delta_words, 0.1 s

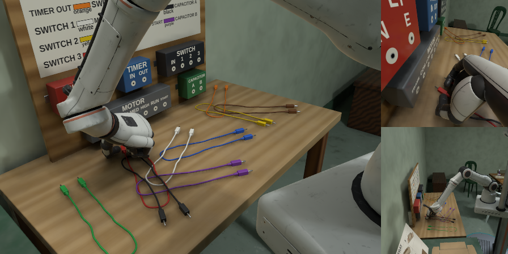R -210 493 777, -29 88 37, 79 1 61, 9, tips 24 45 154, 25 89 156, 9 62 106, -14 57 93, -30 56 85. Base. Camera 497, -2 48 88, 100 4 0

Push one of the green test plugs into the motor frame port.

R left 3 down 3 near 3 tipaway 0t500500500i500500500m500500500r500500500l500500500 B500500500
